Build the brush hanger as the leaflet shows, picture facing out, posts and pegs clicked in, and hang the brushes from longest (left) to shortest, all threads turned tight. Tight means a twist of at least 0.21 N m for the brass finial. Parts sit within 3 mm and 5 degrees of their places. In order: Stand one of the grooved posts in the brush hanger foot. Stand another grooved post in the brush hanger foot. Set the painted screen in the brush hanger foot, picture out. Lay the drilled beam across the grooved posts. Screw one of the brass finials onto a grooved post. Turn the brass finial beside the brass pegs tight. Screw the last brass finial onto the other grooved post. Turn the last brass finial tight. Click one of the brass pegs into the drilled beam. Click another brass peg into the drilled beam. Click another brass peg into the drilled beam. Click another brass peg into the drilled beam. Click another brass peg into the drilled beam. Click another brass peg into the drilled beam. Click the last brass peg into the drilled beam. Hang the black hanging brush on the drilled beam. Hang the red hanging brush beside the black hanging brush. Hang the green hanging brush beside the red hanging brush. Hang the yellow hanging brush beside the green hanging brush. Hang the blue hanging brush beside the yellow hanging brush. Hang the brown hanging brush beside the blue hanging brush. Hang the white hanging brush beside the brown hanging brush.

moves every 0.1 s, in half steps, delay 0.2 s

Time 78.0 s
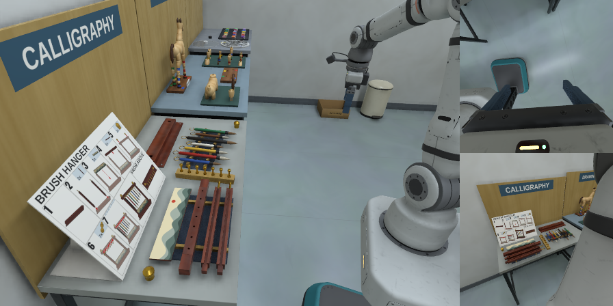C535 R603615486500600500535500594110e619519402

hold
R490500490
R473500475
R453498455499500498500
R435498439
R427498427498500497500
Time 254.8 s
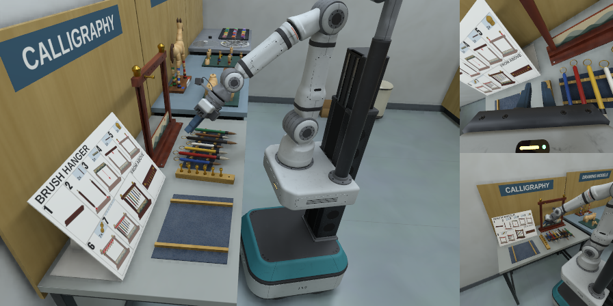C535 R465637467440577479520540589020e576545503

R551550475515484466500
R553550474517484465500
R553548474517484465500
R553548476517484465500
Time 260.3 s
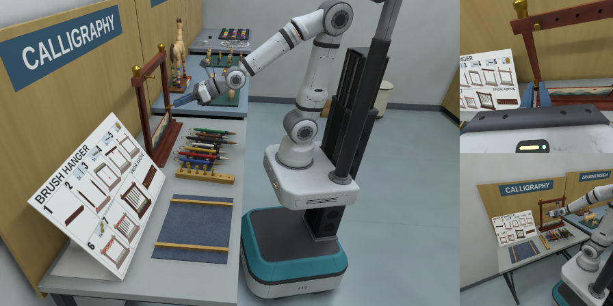C535 R446611490405531494496508600011e581545503

R473430538509514535500
R472434530509512533500
R473448522506508525500
R474468514504504516500
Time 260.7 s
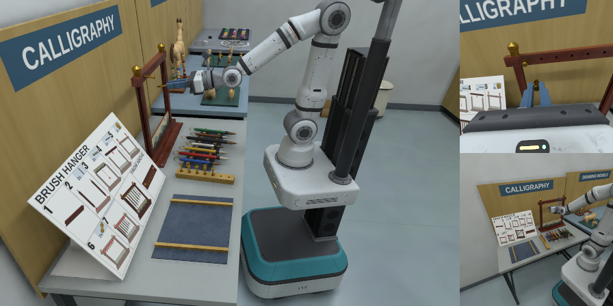C535 R441599497401510503503502600011e578545502

R481486507501502508500
R488496502
hold
R500498500
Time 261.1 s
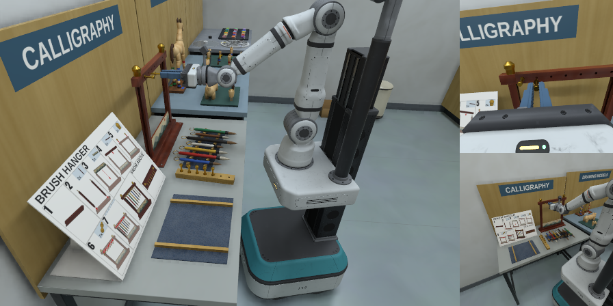C535 R436593499400499506506501600011e574544502

hold
hold
R496500501500502500500
R492498501
R488498500500502500500
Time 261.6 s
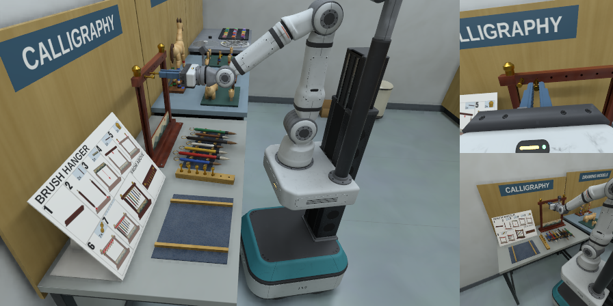C535 R436593499400499506506501600011e573544502

R488498502
R490500501
hold
hold
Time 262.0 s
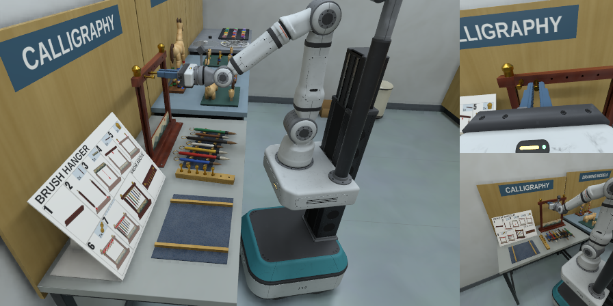C535 R434593499400499507507501600011e571544502

R494500501
R486500502
R480500501
R476500501
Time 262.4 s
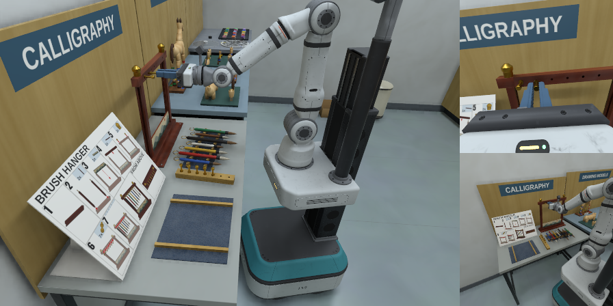C535 R433593500400499507507501600011e570544501

R478500501
R474500502
hold
R482502502
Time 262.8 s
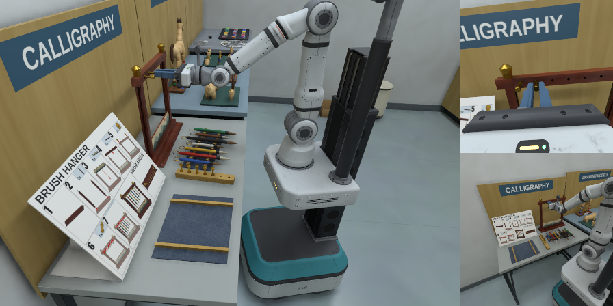C535 R431593500400499507507501600011e568544501

R494500501
R506500499
R506500499
R506500499
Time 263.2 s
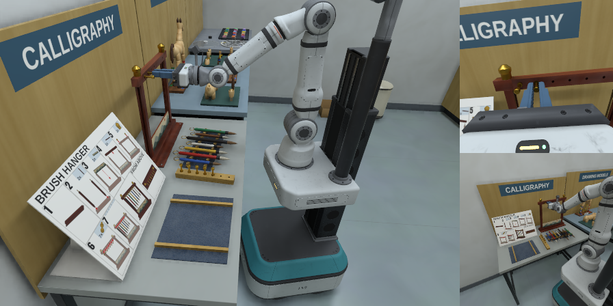C535 R430593500400499507507501600011e568544501

hold
hold
R506500499500500500510
R506500499500500500509
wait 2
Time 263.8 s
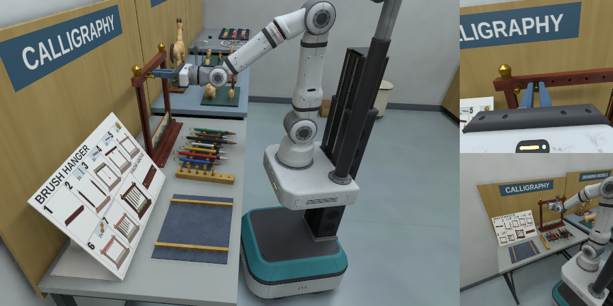C535 R431593500400499507507501600020e568544501

R508502499
R522502497500500498500
R535512493499498492500
R542528486496494484500
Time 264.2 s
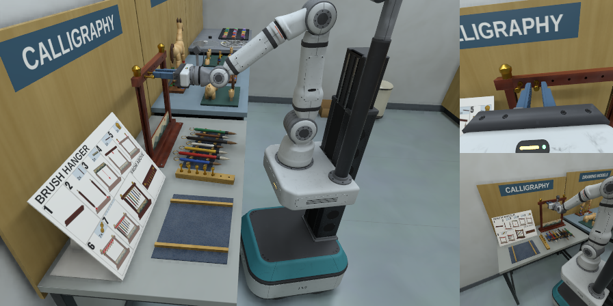C535 R432593499400499507507501600020e570544501

R541546478494490475500
R537560473493488467500
R532566467493486463500
R530570466492486461500
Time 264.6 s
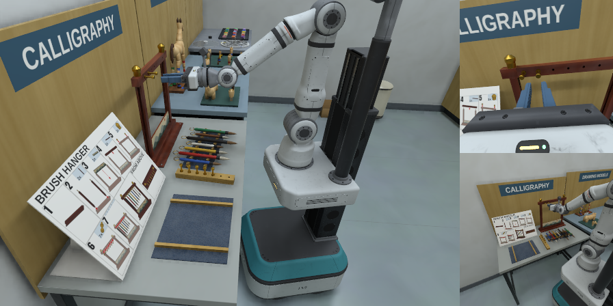C535 R440600496401512503503503600020e578545502

R530568466492488461500
R532566467494490460500
R533566465494492458500
R535564463496492458500
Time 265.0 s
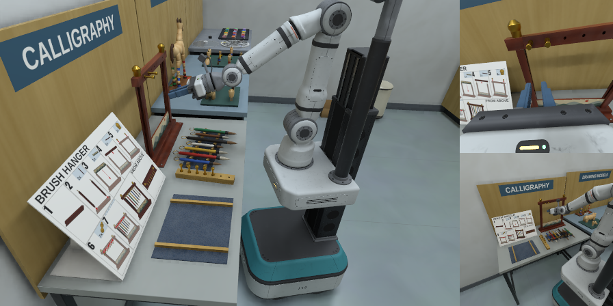C535 R447615489409541492495508600020e581545503

R535564461496492458500
R537562462496494458500
R541562460498496460500
R543560460500498460500
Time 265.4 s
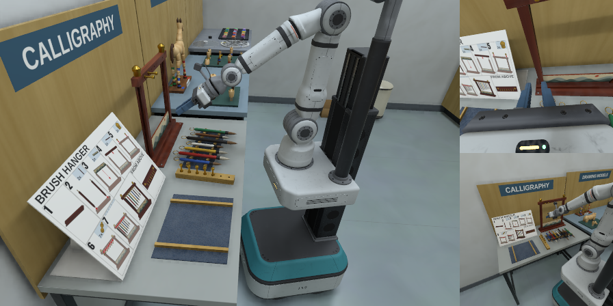C535 R453627483422562487493512599020e578545503

R545560459502498457500
R545558459502500457500
R547556459504500459500
R549556459504502459500
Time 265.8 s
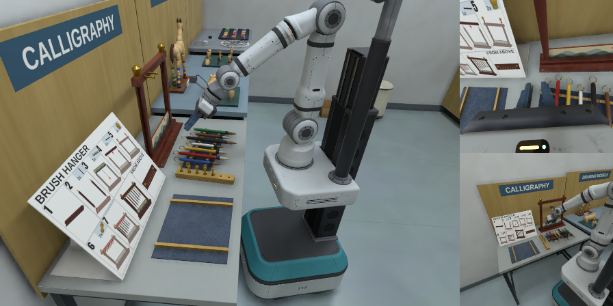C535 R463640474446583487496513599020e572544502

R550554457506502459500
R552554456506504459500
R552550456509504460500
R553550458509504460500
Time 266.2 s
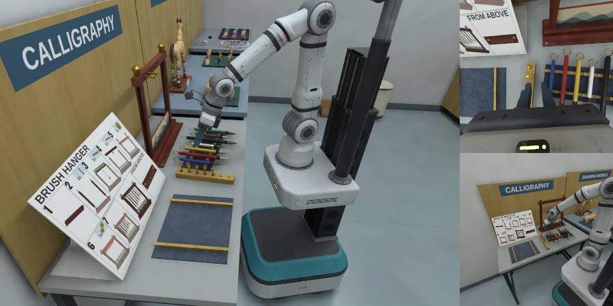C535 R473651465471595492502509600020e563545499

R549544461509504462500
R542536468508504469500
R529522478505502479500
R515510490
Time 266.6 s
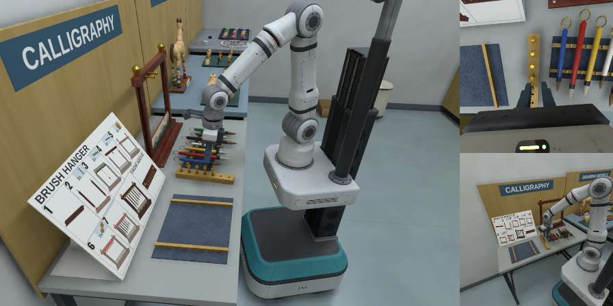C535 R482660458494600498506502600020e552546492

hold
R500500500500500500500
hold
hold
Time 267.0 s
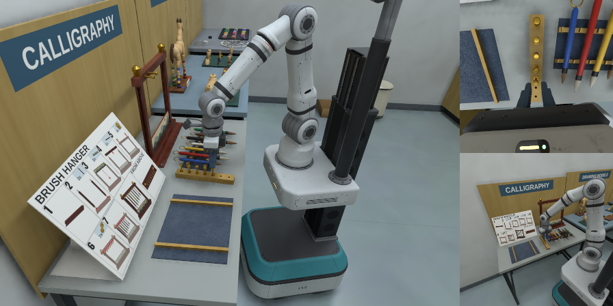C535 R485662456500600500506500600020e550547491

R500512500
R500524500
R500532498
R500528500
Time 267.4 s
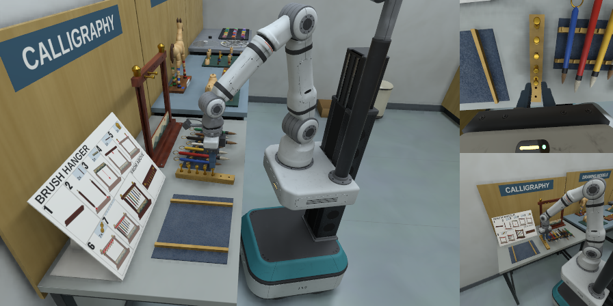C535 R485664456500600500506500600020e549547490

R500516500
hold
hold
hold
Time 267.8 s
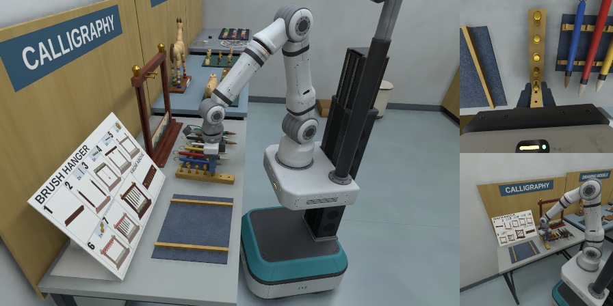C535 R485668456500600500506500600020e547548489

R500500500500500500480
hold
hold
hold
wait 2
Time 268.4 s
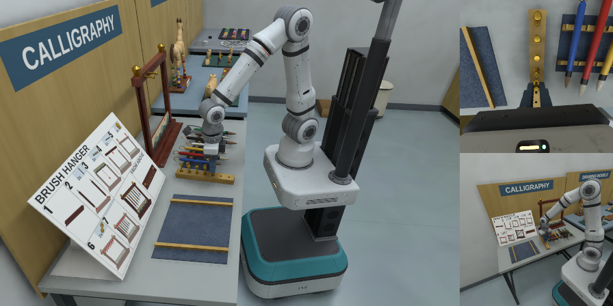C535 R485668456500600500506500600011e547548489

R500494500
R500482500
R503466506499500504500
R504450518497498510500
R505440536495498519500
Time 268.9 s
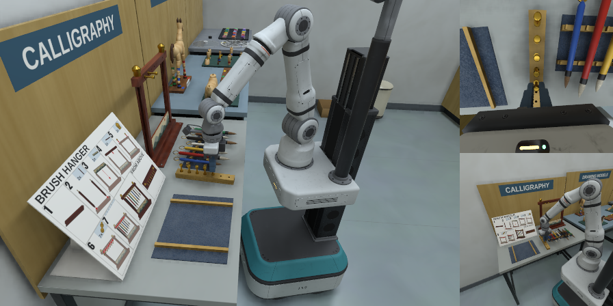C535 R485665456499600500506500600011e549547490

R497438551494496527500
R486442559493496535500
R472444558495498539500
R461446556495498539500
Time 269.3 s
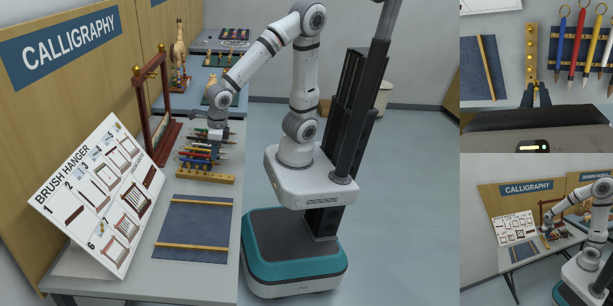C535 R484653465482598495503506600011e566544500

R453446553498498541500
R449446552498498541500
R446446550498500541500
R446446550498502541500
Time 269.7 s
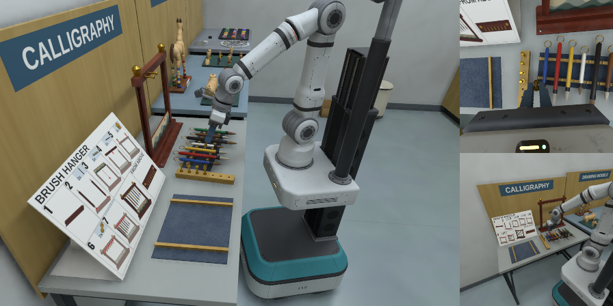C535 R475642476456589492500509600011e580545504

R448446550500502542500
R450444549502502542500
R450444547504502542500
R450440547504504540500
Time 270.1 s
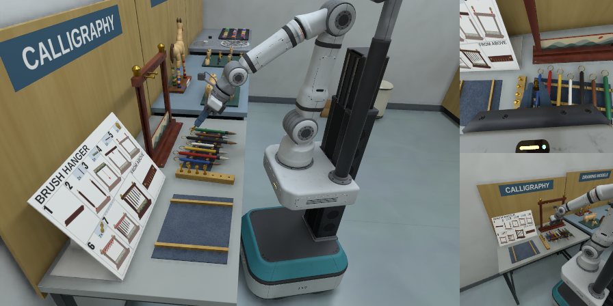C535 R466632485435576491498510599011e586546504

R452440545504504540500
R454440545504506540500
R456440545504506542500
R458438546506508542500
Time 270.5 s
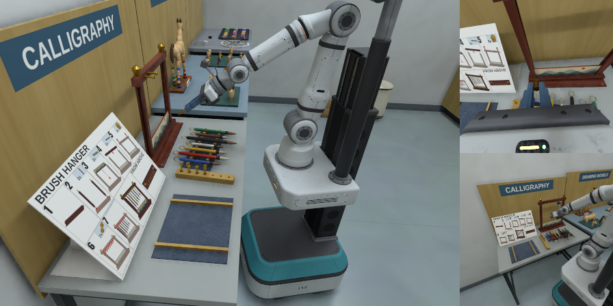C535 R456621493417555494498507600011e588546502

R462438544506508540500
R463436539506508540500
R465434535506508540500
R464436533508508539500
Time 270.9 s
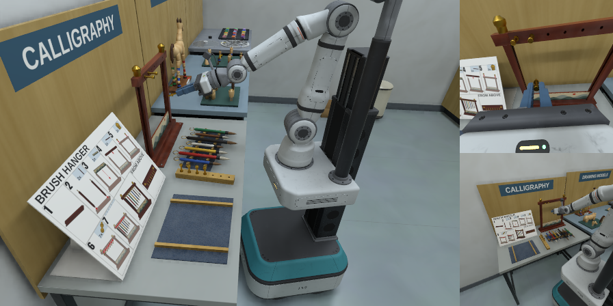C535 R448608502405530500501504600011e585545501

R465440527507508535500
R466454519504506528500
R469470512502504518500
R477486507
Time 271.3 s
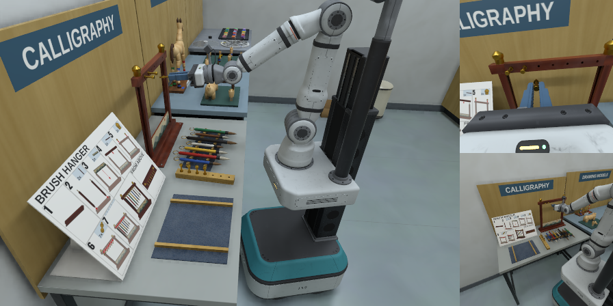C535 R441596508400505506506500600011e578545501

R488496502
hold
R500500500
hold
